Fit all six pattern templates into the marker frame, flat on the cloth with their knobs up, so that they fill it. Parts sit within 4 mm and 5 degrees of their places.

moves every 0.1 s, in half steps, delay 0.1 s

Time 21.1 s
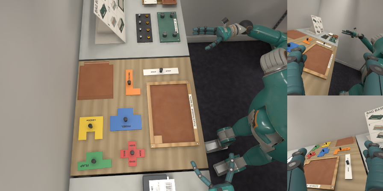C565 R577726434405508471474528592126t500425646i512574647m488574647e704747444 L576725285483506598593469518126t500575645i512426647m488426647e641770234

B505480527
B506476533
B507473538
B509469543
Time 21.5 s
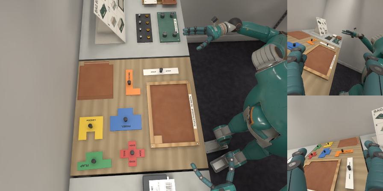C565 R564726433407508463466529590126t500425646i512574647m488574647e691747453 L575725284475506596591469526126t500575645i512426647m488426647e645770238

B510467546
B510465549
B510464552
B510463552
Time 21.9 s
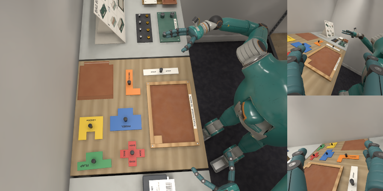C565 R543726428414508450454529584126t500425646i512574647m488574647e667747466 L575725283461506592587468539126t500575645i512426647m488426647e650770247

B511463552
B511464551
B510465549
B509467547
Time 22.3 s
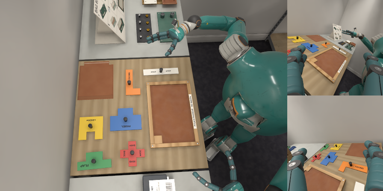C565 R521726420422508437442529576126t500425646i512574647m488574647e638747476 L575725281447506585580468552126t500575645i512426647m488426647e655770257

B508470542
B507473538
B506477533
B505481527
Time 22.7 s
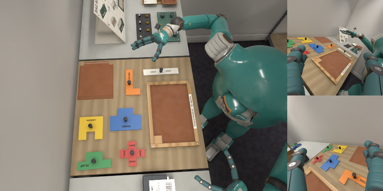C565 R505726411431508428433529568126t500425646i512574647m488574647e613747481 L575725280437506578573468561126t500575645i512426647m488426647e658770266

B504485520
B503490513
B501496507
hold
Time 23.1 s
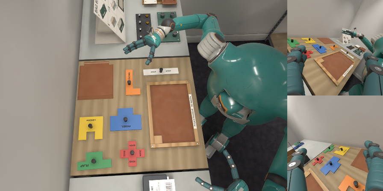C565 R498726407435508425429529564126t500425646i512574647m488574647e600747482 L575725280433506574569468565126t500575645i512426647m488426647e659770271

hold
hold
hold
hold
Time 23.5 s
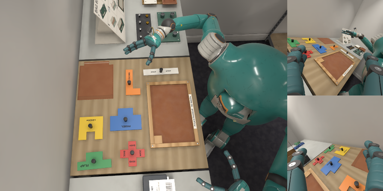C565 R498726406435508425429529564126t500425646i512574647m488574647e599747482 L576725279433506574569468565126t500575645i512426647m488426647e659770271

hold
R484504489501502497500t500501500i500499500m500499500 Lt500498500i500502500m500502500
R469510479505506496500t500510500i500490500m500490500 Lt500490500i500510500m500510500
R457512471507508495500t500512500i500488500m500488500e442410543 Lt500488500i500512500m500512500
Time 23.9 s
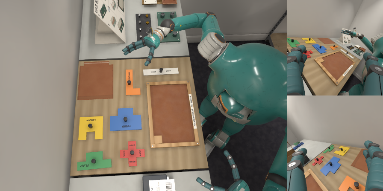C565 R496727405434509425430529565126t500426646i512573647m488573647e598745483 L576725279433506574569469565126t500574646i512427647m488427647e659770271

R457514466507508495500t500511500i500489500m500489500 Lt500489500i500511500m500511500
R459514466507508495500t500508499i500490499m500490499 Lt500492500i500511500m500511500
R447516458508510492500t500507500i500489500m500489500 Lt500493500i500511500m500511500
R425522448510516489500t500506500i500489500m500489500 Lt500494500i500511500m500511500
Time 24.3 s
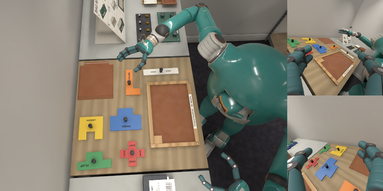C565 R487730398431515430435528570102t500439646i512558647m488558647e584735489 L576725279433506574569469565101t500561646i512442647m488442647e659770271

R412526438512518488500t500506500i500488500m500488500 Lt500494500i500511500m500511500
R411526436512518488500t500507500i500489500m500489500 Lt500494500i500511500m500511500
R414524437512518488500t500507500i500489500m500489500 Lt500493500i500511500m500511500
R416526436514518487500t500508500i500488500m500488500 Lt500492500i500512500m500512500
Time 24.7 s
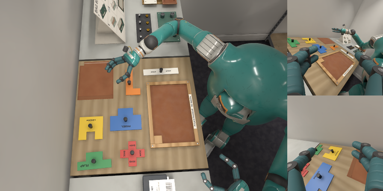C565 R468736384425527440446526580081t500447646i512545647m488545647e556750476 L576725279433506574569468565081t500553646i512455647m488455647e659770271

R417528434516518487500t500509500i500488500m500488500 Lt500491500i500512500m500512500
R417530429516518487500t500509500i500488500m500488500 Lt500491500i500512500m500512500
R420534426515520485500t500509500i500495500m500495500 Lt500491500i500505500m500505500
R426536425517522484500t500509500i500495500m500495500 Lt500491500i500505500m500505500
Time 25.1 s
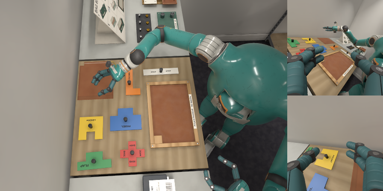C565 R450742370421540454460521589058t500457646i512532647m488532647e531749461 L576725279433506574569468565058t500543646i512468647m488468647e659770271

R434540424519524483500t500512500e415474391 Lt500489500
R443544424520524480500t500501499e427486377 Lt500499499
R462546427522524480500t500508498i500492498m500492498 Lt500492498i500508498m500508498
R480548430522526480500t500505500i500499500m500499500e453484381 Lt500495500i500501500m500501500
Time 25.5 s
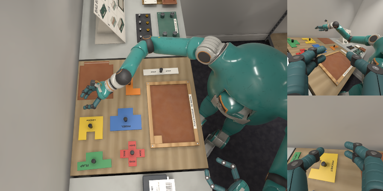C565 R436751355420555476479512597046t500465646i512529647m488529647e512743438 L576725279433506574569468565047t500535646i512471647m488471647e659769271

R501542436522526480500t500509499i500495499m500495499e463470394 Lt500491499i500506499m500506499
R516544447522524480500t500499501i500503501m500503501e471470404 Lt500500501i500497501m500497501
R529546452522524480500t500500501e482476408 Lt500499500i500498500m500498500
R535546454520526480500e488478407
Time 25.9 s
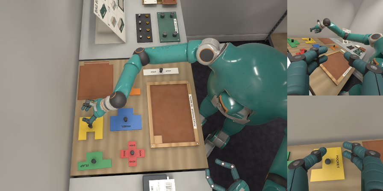C565 R437761344427568501499497600038t500471645i512526646m488526646e504739414 L576725279433506574569468565037t500529645i512474646m488474646e659770271

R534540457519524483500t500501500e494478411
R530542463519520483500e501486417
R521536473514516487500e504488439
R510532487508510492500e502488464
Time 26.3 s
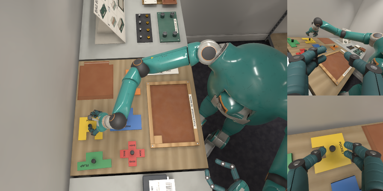C565 R444770336437574523515483597040t500471646i512528647m488528647e503734395 L576725279433506574569468565039t500529645i512472646m488472646e659770271

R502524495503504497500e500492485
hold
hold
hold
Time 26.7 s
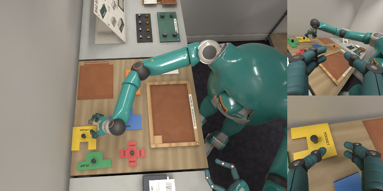C565 R444774335440575527518480596040t500471645i512528647m488528647e503733390 L576725279433506574569468565039t500529645i512472646m488472646e659770271

hold
B503497499
B508490498
B513484497
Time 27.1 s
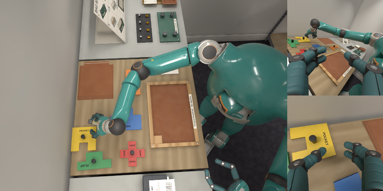C565 R444773335439575527518480596040t500471645i512528647m488528647e502733390 L575725279433506574569469565039t500529645i512472646m488472646e659770271

B514482497
B511487498
hold
hold
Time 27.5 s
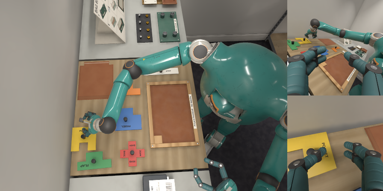C565 R434775337440575527519480596040t500471645i512528647m488528647e494733392 L565725280434507575570468564039t500529645i512472646m488472646e649770271

hold
hold
hold
hold
